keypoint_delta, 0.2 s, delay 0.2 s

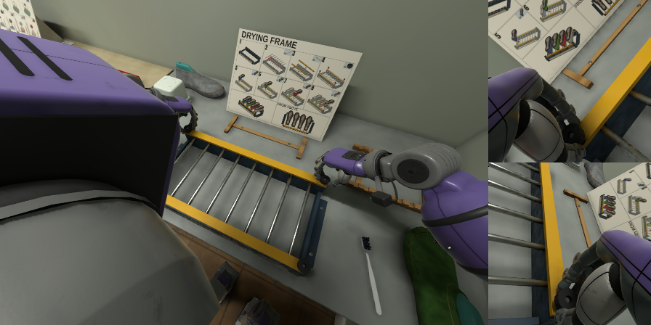R 231 449 232, 0 100 0, -58 0 81, 19, tips 14 28 124, 24 62 126, 6 62 125, -10 41 59. L -197 451 432, 0 100 0, -73 0 -69, 19, tips 15 -30 124, 23 -64 126, 6 -63 125, -10 -41 58. Base. Head 40 57. Camera 540, 0 84 54, 100 0 0

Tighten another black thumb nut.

R499500499476500507524500493t504511498i499493498m499494497r500501497 L499499499507501524498500475t501487496i499508498m500506498r500499499 B500500500
